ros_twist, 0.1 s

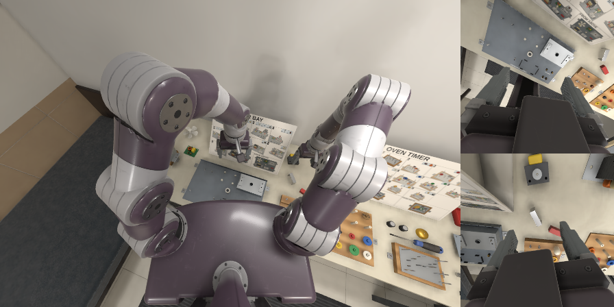R 393 -353 172, -1 1 -100, -4 -100 -1, 78. L 351 -18 325, 0 0 -100, 0 -100 0, 94. Base. Camera 32 -2 904, 48 0 -87, -1 -100 0

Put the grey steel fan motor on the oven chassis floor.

right_twist: {linear: {x: 0.132, y: -0.041, z: -0.164}, angular: {x: 0.00, y: 0.00, z: 0.00}}
right_gripper: {position: 0.078}
left_twist: {linear: {x: 0.000, y: 0.000, z: 0.000}, angular: {x: 0.00, y: 0.00, z: 0.00}}
left_gripper: {position: 0.094}
cmd_vel: {linear: {x: 0.000, y: 0.000}, angular: {z: 0.00}}
